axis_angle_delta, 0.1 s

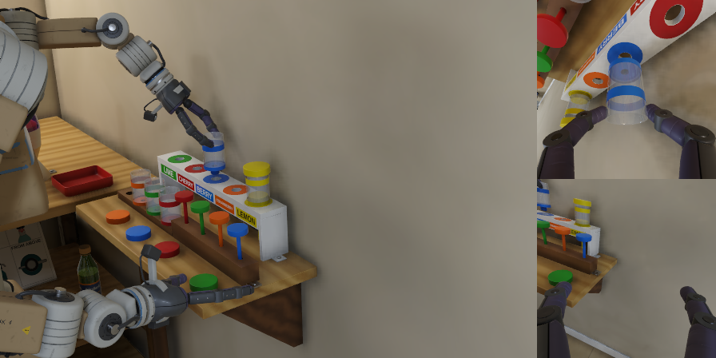R 329 -196 113, 94 26 -21, 29 -94 16, 126, tips 0 -74 146, 0 74 147. L 591 229 202, 46 -46 -76, 71 70 0, 42, tips 0 30 146, 0 -29 146. Base. Camera -221 -1208 741, 52 78 -36, 82 -57 -4

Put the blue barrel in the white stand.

right position: 0.0 0.0 0.0
left position: 0.0 0.0 -0.2; rotation: -0.46 -0.88 0.12 0.2; gripper: 2.7; thumb: 0.0 -1.2 -0.3; index: 0.0 1.8 -0.4
base: 0.0 0.0 0.0
